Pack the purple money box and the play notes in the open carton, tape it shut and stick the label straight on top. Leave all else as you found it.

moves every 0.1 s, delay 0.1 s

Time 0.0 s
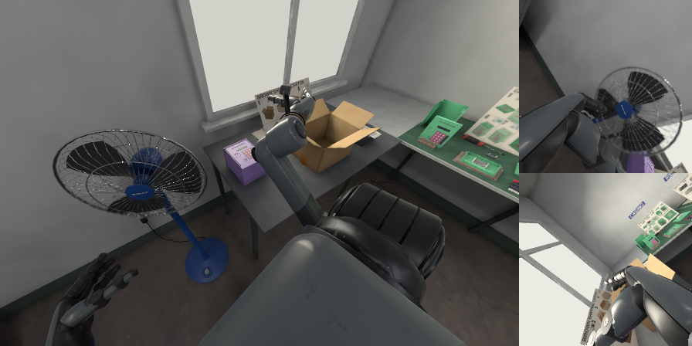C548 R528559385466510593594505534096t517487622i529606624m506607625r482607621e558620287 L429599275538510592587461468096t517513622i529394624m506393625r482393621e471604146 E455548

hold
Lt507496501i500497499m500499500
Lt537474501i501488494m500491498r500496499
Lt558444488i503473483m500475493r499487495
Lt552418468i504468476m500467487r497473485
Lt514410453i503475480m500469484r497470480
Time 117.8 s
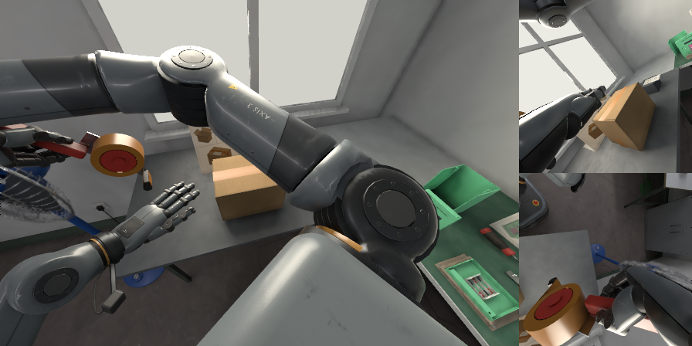C548 R393560328525559577437570467016t517531623i525565624m506563625r487554619e480526320 L451606301522590538456544422028t558397574i533357596m506347601r478356597e408601186 E455548

Re495521500
Re493530500
R512499505500501501500e505524512 L501500500
R532495514499502504500 L503502501500501500500
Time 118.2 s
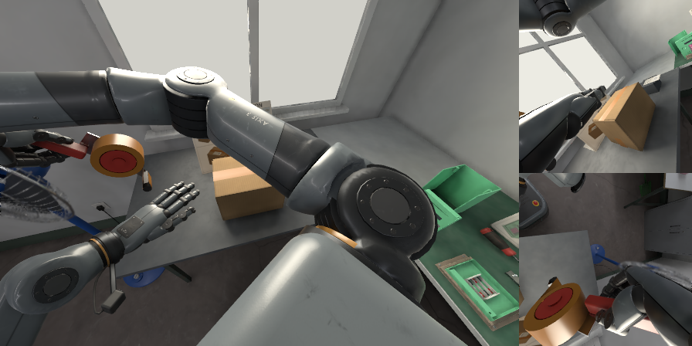C548 R395560329524560576436569466016t517531623i525564624m506563625r487554619e480535322 L451606301522590538456544422028t558397574i533357596m506347601r478356597e409601186 E455548

R548494521498504506500 L506503503
R554493524498504507500e547516540 L508503505500502500500
R554494523498504507500e548518534 L507503504
R551495521498504506500 L505504503500502500500
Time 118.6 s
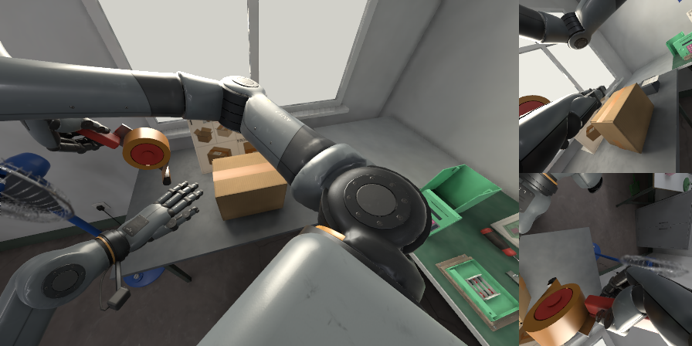C548 R416558338520565573426559468016t517531623i525564624m506563625r487554619e500543339 L453607302523590537454544423028t558397574i533357596m506347601r478356597e408602187 E455548

R548495519498504506500 L503504502
R549495520497504506500 L504504502500501500500
R551495521497504506500 L505503503500501501500
R552495522497504506500 L506503503500502501500
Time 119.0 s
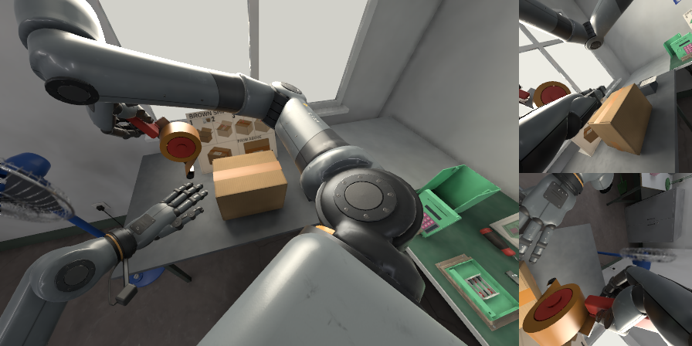C548 R438556348516570569418549470016t517531623i525564624m506563625r487554619e524548348 L455609304523590537452544424028t558397574i533357596m506347601r478356597e409603190 E455548

R551495521497504506500 L506504503
R550495521497504506500 L505504502500501500500
R550495520497504506500t502533485m500485494 L504503502500501500500
R550496520497504507500 L505503502500502500500
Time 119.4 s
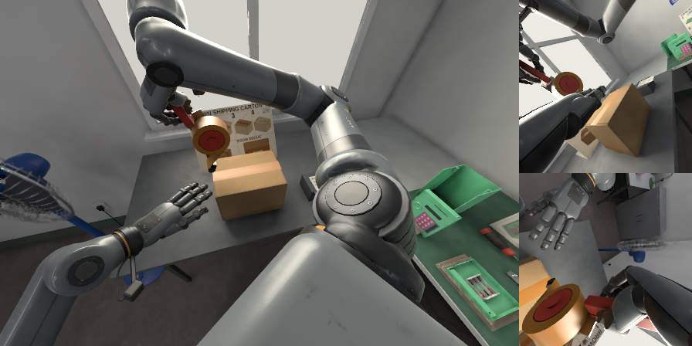C548 R460555357512575565412538473016t517531623i525564624m506563625r487554619e551550347 L457611305524590536450543425028t558397574i533357596m506347601r478356597e410604191 E455548

R549497518497503507500 L505503503
R545498515498502507500e555505476 L505503503500501500500e500501503
R542499512498501507500e537529479 L504503502501501500500e502502503
R545501512497501508500e527549479 L503503502501502500500
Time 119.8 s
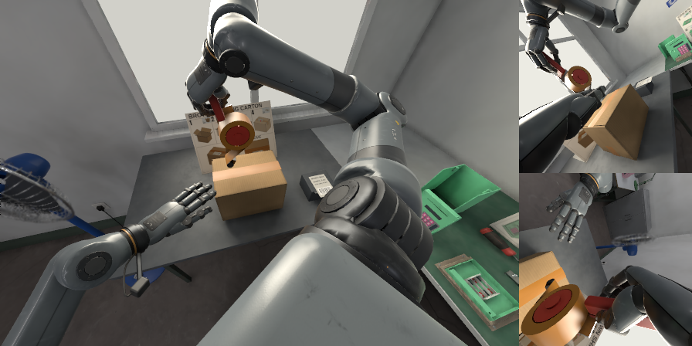C548 R480555364504578562407526474016t517531623i525564624m506563625r487554619e574556338 L459612307525590536449544426028t558397574i533357596m506347601r478356597e410604193 E455548

R550503514497501509500e524553474 L504503503
R554503514497501510500e520551470 L505503503500501500500
R555504513497501510500 L506504502500501500500
R556505513497501510500 L506504502500502500500
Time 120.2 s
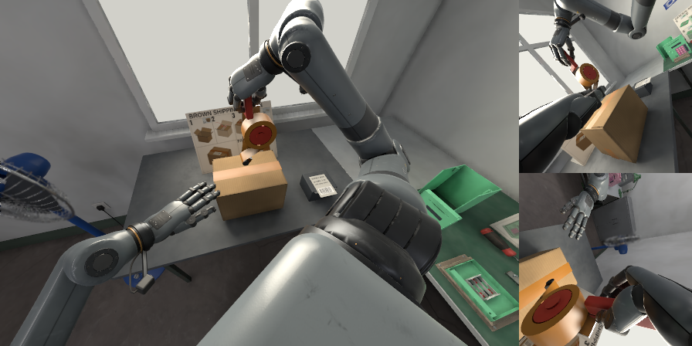C548 R502557370491580559404509473016t516531623i525564624m506563625r487554620e583579324 L461614308526590536447544427028t558397574i533357596m506347601r478356597e411605195 E455548

R554505513497501510500 L504503503500502500500
R553505513497501510500 L504503503
R553506513497500511500e500523478 L504504503500501500500
R553506513497500511500e509512477 L504504502500502500500
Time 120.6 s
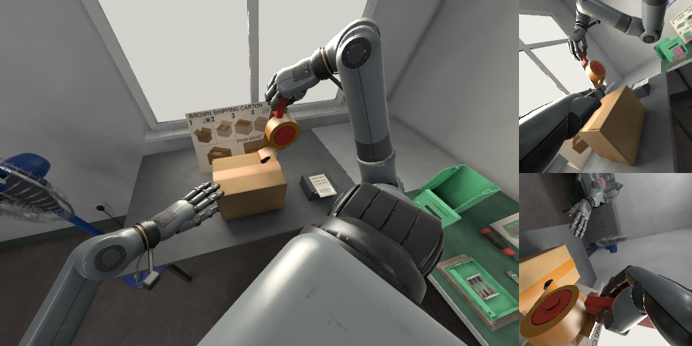C548 R526560375478580556404492474016t516531623i525564624m506563625r487555620e583593313 L463615309526590535446544428028t558397574i533357596m506347601r478356597e412606197 E455548

R553506513497500511500e512505480 L505503502500502500500
R554506513496500511500e515500481 L505503502
R553506513496500511500e511499486 L505503503500501500500
R549512512497500511500e510499486 L505503503500502500500
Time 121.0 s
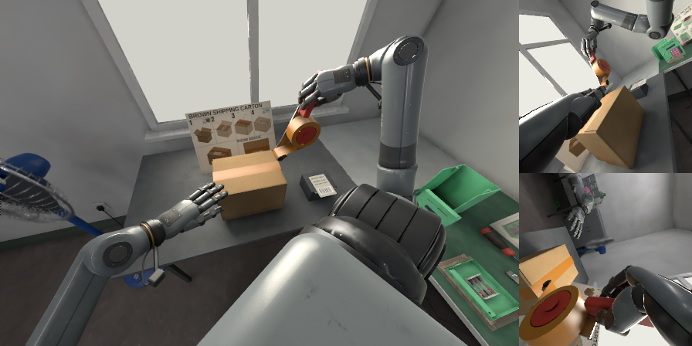C548 R549563381464577552407474475016t515531623i525563624m506563625r487555620e589594305 L465617311527590534444544430028t558397574i533357596m506347601r478356597e413607199 E455548

R544520511497500511500e510500485 L504504503500502500500
R537527509497500511500t505534485m500485493r500499500e503506487 L504504502
R530533507497500511500e496511491 L505503502500501500500
R524537506497500510500e499508489 L504503503500502500500
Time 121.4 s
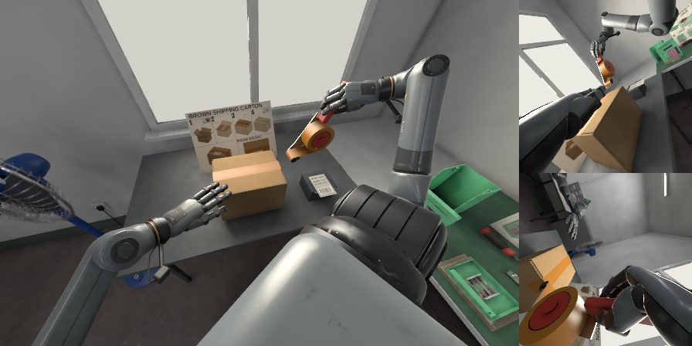C548 R565575385451572549413457476015t515531623i525563624m506563625r487556620e590596300 L467618312528590534442544431028t558397574i533357596m506347601r478356597e413607201 E455548

R523537506498500510500e504502488 L504504503
R525537505498500510500e501502494 L504504503500501500500
R524534504497500509500e497502501 L505503502500502500500
R514521502498500506500e497502502 L503501501
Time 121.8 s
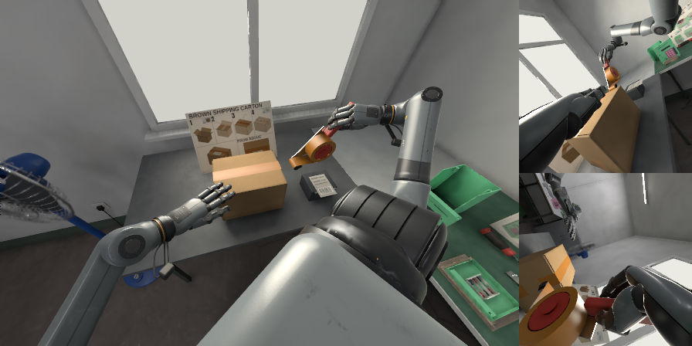C548 R575591387440565547421443477015t515531623i525563624m506563625r487556621e590597297 L469620314529590533441544432028t558397574i533357596m506347601r478356597e414608203 E455548

Re499501501
hold
Rt507534485i499482493
R500498499
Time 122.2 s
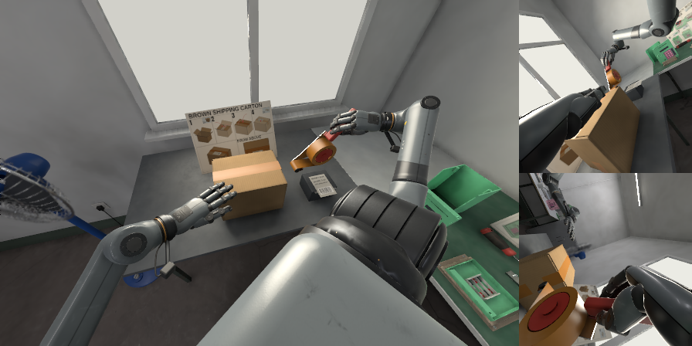C548 R577593387439564546422442478015t515531623i525563624m506563625r487556621e590597298 L470620314529590533440544433028t558397574i533357596m506347601r478356597e415608203 E455548

hold
R497502499499501501500 L502505507
R491505496499502501500 L506513518
R488508495499502501500 L508518526
